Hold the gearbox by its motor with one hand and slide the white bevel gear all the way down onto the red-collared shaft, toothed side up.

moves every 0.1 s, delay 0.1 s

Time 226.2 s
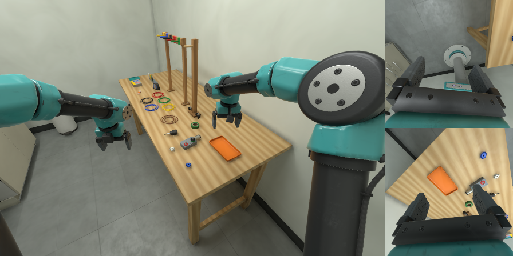C538 R537610398500600500400500493094 L418623375500600500600500507094

hold
R499502502500498500500 L501501502500502500500
R498504505501494500496 L504503506501506500497
R497506509501490499500 L507505510503511500500
R495508512502486499494 L509506513504515500497
R494510515503484499500 L511507516504518500500
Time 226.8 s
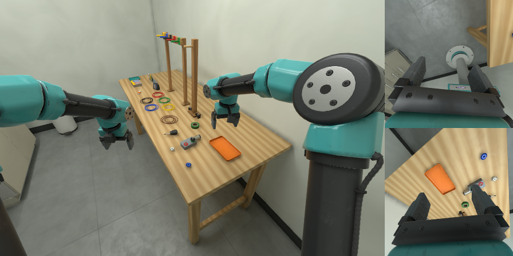C538 R535612401501600502402501482088 L420624378500600502600500495088

R495510515502484499500 L512507517504519500500
R495511515502484500500 L512507516504518499500
R494510514503484500495 L512507516504518498496
R494510514503484500500 L511507516504518498500
R494510515503483500500 L511507516504518498500
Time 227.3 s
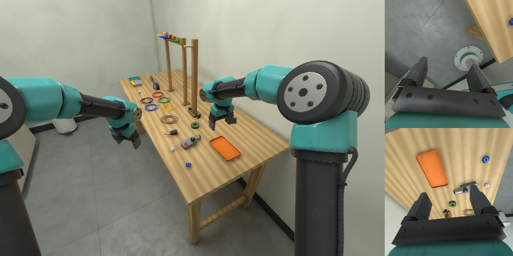C538 R532618409501600507412504453083 L427628387504599509592500460084

R494511515502483500500 L512508516504518498500
R494510515502484500495 L512507516504518498495
R494511515503484501500 L512507516503518498500
R494510514503484501500 L512507516503519498500
R493510514503484501500 L512508515503518497500
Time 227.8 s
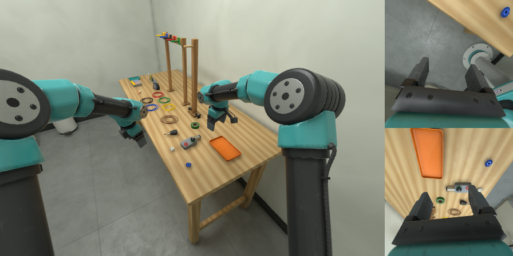C538 R529623417497599511431506428078 L433632396512598513572500431079

R493510514503483501495 L512507515503518497496
R494510514502483501500 L512507515503518497500
R494510515502484501500 L513507515502518496500
R494510515502484501500 L512507515501518496500
R494511514502484501495 L512507515502518496495
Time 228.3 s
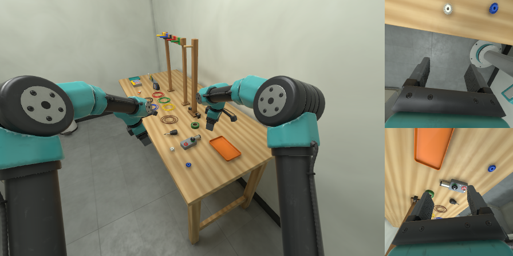C538 R526629425492599513457509410073 L440636404523597511544500410075

R494510514502484502500 L512507515502518496500
R493510514502484502500 L512508515501519496500
R493510514502483502500 L512507514501519496500
R493511514502483502495 L512507514501518496496
R494511514502484502500 L512508514500518496500
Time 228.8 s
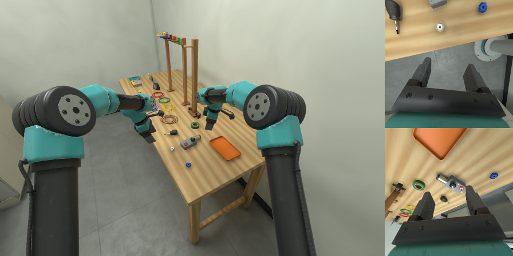C538 R522635433484598513488511401063 L447640412533594503510500401066

R494511514502484502500 L512509514500518496500
R494511513501484502500 L512508514500518496500
R493512513501484502495 L512508513499518496495
R493512514501484503500 L512509513499518496500
R493512513501484503500 L513510513499518496500
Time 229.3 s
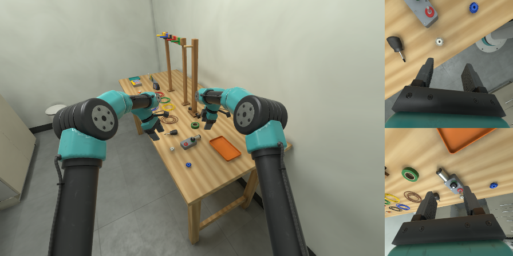C538 R519641441477597509518514403058 L454645420539592490475500403061

R493513513501483502500 L513511513499518496500
R492514513501483502496 L512511513498518496496
R492516514500484503500 L512512512498518497500
R493517514500484503500 L513515511498518497500
R492522511500487502500 L514521508498515497500
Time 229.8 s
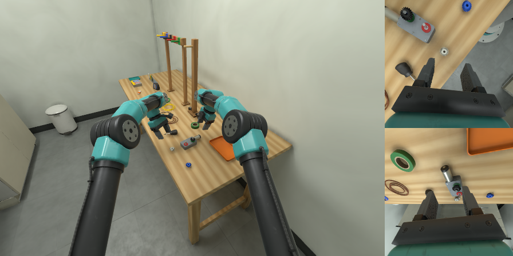C538 R515649448471596502547516413054 L461651427539588473443500418057

R491528506500491501500 L514528501498510498500
R491529503500495501500 L512528497499506499500
R494523501 L508523495
R496514500501500500500 L505515496
hold
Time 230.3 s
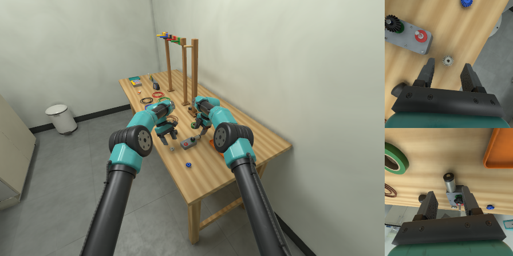C538 R511662451469595498557517420054 L467664426537587466433500426057

hold
hold
L500500500
R500502500500500500493 L501502500500500500496
R499507500 L502506498
R498513500500500500492 L504511495500500500494
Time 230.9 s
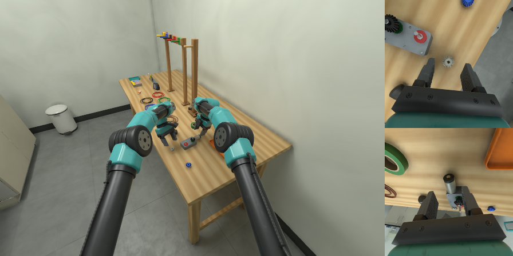C538 R511663451469595499557518420048 L467665426537587466433500426055

R497517499 L506515493
R496519499 L506517494500500500497
R496517500 L505516495
R497513500 L504513496
R498509500 L503509497
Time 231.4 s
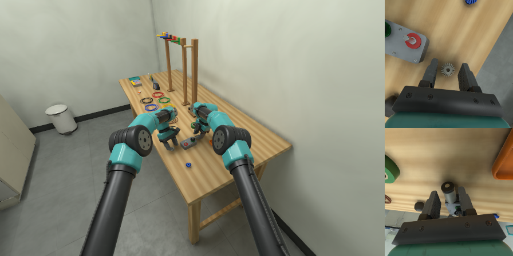C538 R509671450469595499557518420040 L470673423537587466433500426046

R498507500500500500497 L502506498
R499504500500500500497 L501503499
hold
hold
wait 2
R500500500500500500463 L500500500500500500460
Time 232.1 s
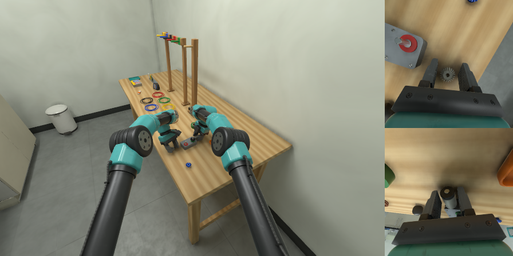C538 R508674450469595499557518420037 L471675422537587466433500426046

L500500500500500500460
L500500500500500500460
L500500500500500500465
hold
hold
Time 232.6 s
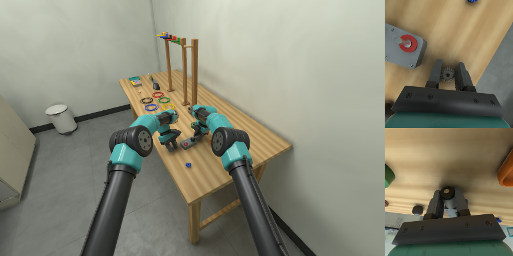C538 R508674450469595499557518420026 L471675422537587466433500426030

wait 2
L500490501500498500500
L500479501500496500500
L501467501500494500500
L503462500500491500500
L505466502500486500500
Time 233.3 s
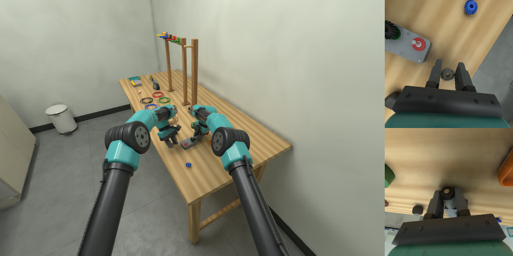C538 R508674450469595499557518420026 L471665423539587469438500421030

L508477504500482499500
L510486504500482499500
L511491504500482500500
L511495504500481500500
L511496504500481500500
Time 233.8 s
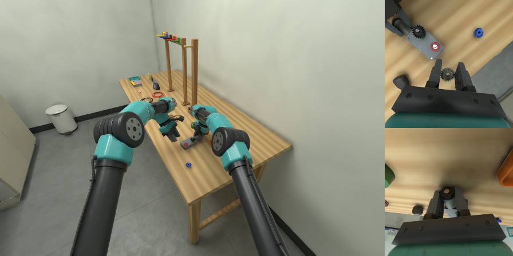C538 R508674450469595499557518420026 L476655424547587484468500405030

L511497505500481500500
L511499505501481500500
L510499505501481500500
L510500504500481500500
L511500504500482500500
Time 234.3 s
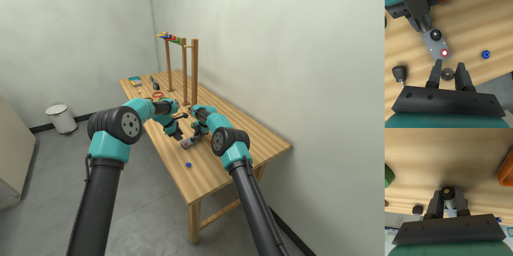C538 R508674450469595499557518420026 L482654427550587502504500400030

L511500505500481500500
L510501505501481500500
L510501504501482500500
L511501504500482500500
L510503505500482500500
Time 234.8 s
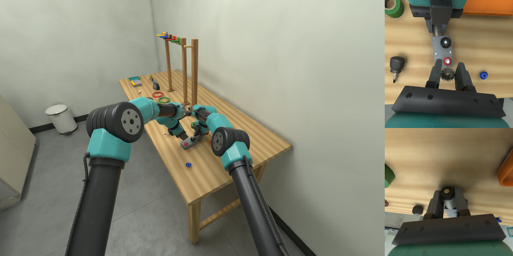C538 R508674450469595499557518420026 L488654429546587520538501408030

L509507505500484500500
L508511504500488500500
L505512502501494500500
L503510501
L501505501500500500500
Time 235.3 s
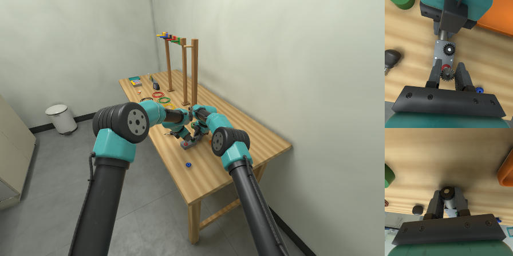C538 R508674450469595499557518420026 L492659431541587529557501418030

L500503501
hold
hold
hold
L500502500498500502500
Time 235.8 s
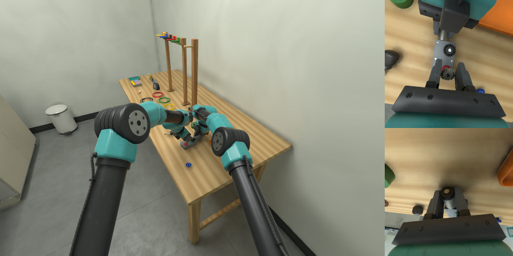C538 R508674450469595499557518420026 L492660431541587529557501418030

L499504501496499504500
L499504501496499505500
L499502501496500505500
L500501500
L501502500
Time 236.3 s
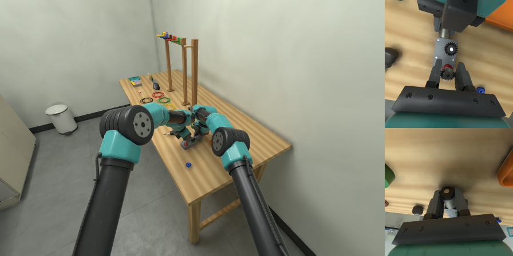C538 R508674450469595499557518420026 L492662432534591524558500418030

hold
hold
hold
L500500499498499502500
L500500499496499504500
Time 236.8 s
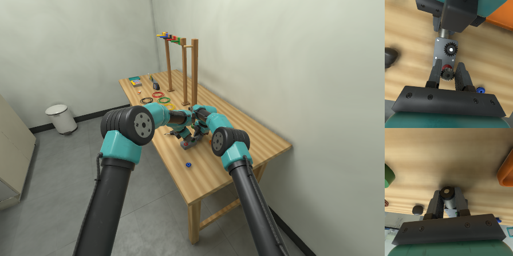C538 R508674450469595499557518420026 L492662432533591523558500418030

L501500500497500503500
hold
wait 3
L499501500
L499501500501500500500
hold
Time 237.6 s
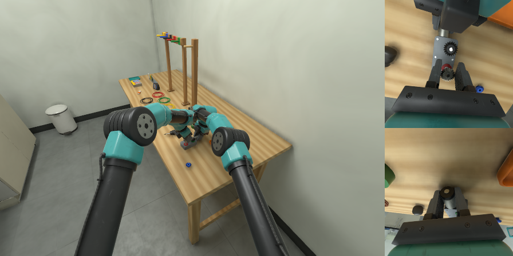C538 R508674450469595499557518420026 L492662432530593520558499419030

L500501500
L500502500
L500503500
L500503500
L500504500
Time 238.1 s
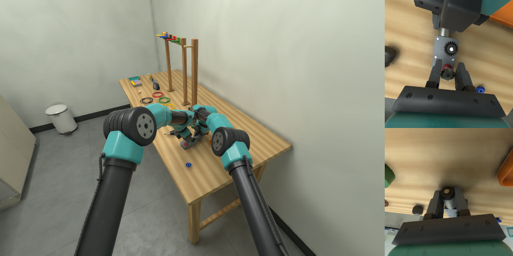C538 R508674450469595499557518420026 L492663432530593521558499419030

hold
L500501500
hold
hold
L500502500
L500504500
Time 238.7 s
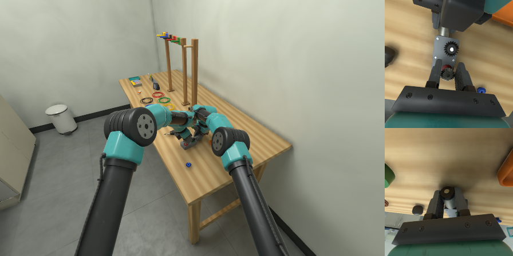C538 R508674450469595499557518420026 L492664432530593521558499419030

L500506500
L500506500
L500506500
L500505500
L500504500
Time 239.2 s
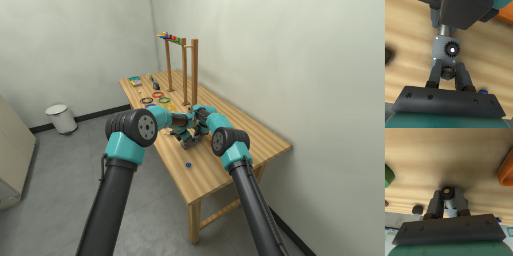C538 R508674450469595499557518420026 L492667432530593521558499419030

L500503500
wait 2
L500503500500500500511
hold
L500502500
hold
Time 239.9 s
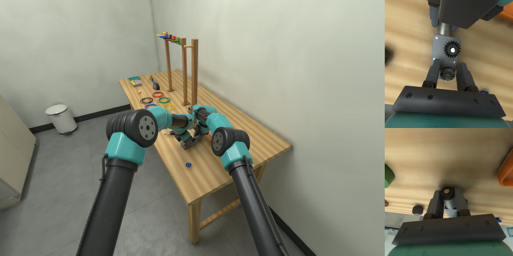C538 R508674450469595499557518420026 L492669432530593521558499419041

R500500500500500500512
hold
hold
hold
R501497500 L500497500
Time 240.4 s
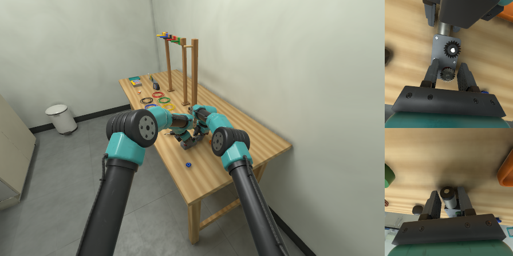C538 R508674450469595499557518420038 L492668432530593521558500419041

R502492500 L498491499
R504485500500500500508 L496484497500500500503
R505479499 L495478496
R508472497500500500510 L493471494500500500515
R510465495 L490465492
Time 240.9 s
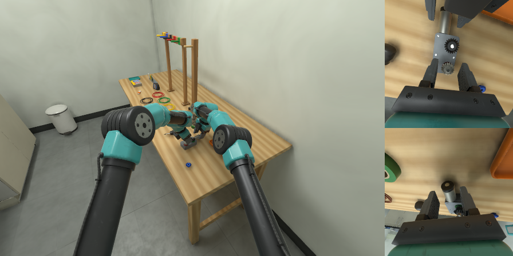C538 R510668450469595499557518420046 L490662431530593521558500419044

R511461493500500500510 L488461492500500500512
R510462492 L487463492
R509468493499500500505 L489469493499500501505
R507475495 L491476494
R505484497 L495486496500500500500
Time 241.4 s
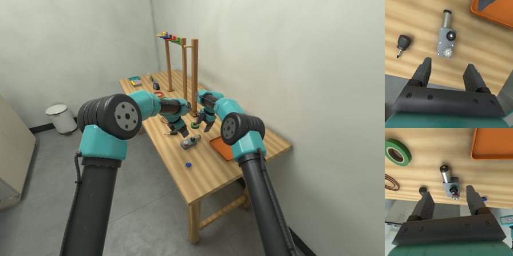C538 R515649447469595499557518420070 L484643427530593521558500419070

hold
L500500500
hold
hold
R500500500
